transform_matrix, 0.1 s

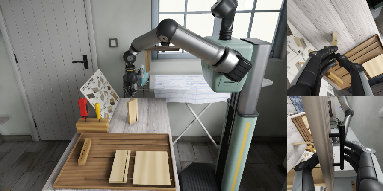R 377 -342 457, 28 96 -1, 2 1 100, 47, tips 0 -35 145, 23 30 146, 0 30 146, -23 30 146. L 580 -3 219, 0 0 -100, -74 67 0, 0, tips 0 9 145, 23 -2 146, 0 -6 147, -23 -3 146. Base. Camera 453 1106 725, 4 -91 -42, -100 -4 -2
right matrix: -0.961 0.024 0.277 0.377 0.277 0.008 0.961 -0.342 0.021 1.000 -0.015 0.457; gripper: 0.047; thumb: 0.000 -0.035 0.145; index: 0.023 0.030 0.146; middle: 0.000 0.030 0.146; ring: -0.023 0.030 0.146
left matrix: -0.670 -0.742 0.004 0.580 -0.742 0.670 0.001 -0.003 -0.003 -0.002 -1.000 0.219; gripper: 0.000; thumb: 0.000 0.009 0.145; index: 0.023 -0.002 0.146; middle: 0.000 -0.006 0.147; ring: -0.023 -0.003 0.146
base: 0.000 0.000 0.000

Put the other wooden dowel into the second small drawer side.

right matrix: -0.961 0.020 0.277 0.377 0.277 0.008 0.961 -0.342 0.016 1.000 -0.013 0.458; gripper: 0.033; thumb: 0.000 0.003 0.131; index: 0.023 0.011 0.142; middle: 0.000 0.010 0.140; ring: -0.023 0.011 0.142
left matrix: -0.670 -0.742 0.004 0.580 -0.742 0.670 0.000 -0.003 -0.003 -0.002 -1.000 0.215; gripper: 0.001; thumb: 0.000 0.006 0.144; index: 0.023 -0.003 0.146; middle: 0.000 -0.003 0.146; ring: -0.023 -0.003 0.147
